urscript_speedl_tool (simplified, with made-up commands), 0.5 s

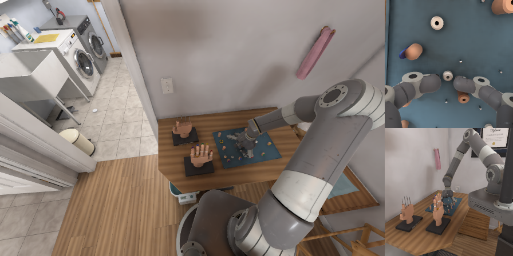R 329 855 439, -1 100 2, -40 -2 92, 17, tips 0 -23 157, 30 123 158, 0 17 159, -30 120 161. Base. Head 20 54. Camera 879, 0 81 59, 100 0 0

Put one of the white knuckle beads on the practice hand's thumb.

speedl(in_tool([0.000, 0.000, 0.013, 0.00, 0.00, 0.00]), a=5)
rq_move(226)
set_thumb([0.000, -0.002, 0.005])
set_index([0.000, 0.009, -0.006])
set_middle([0.000, 0.017, 0.007])
set_ring([0.000, 0.004, -0.002])
set_base([0.000, 0.000, 0.000])
set_head([0.00, 0.00])
